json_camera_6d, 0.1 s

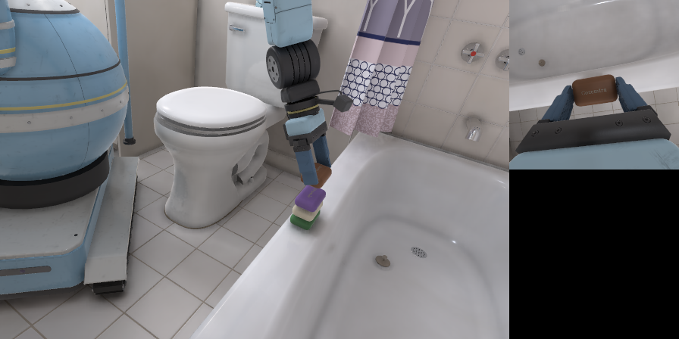R 133 3 639, 27 93 27, -49 37 -79, 77. Camera 824, 14 -86 -50
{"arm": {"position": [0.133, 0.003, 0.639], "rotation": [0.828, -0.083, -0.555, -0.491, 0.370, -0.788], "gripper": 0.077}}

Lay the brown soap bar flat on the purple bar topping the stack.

{"arm": {"position": [0.136, 0.006, 0.654], "rotation": [0.827, -0.082, -0.556, -0.493, 0.371, -0.787], "gripper": 0.068}}
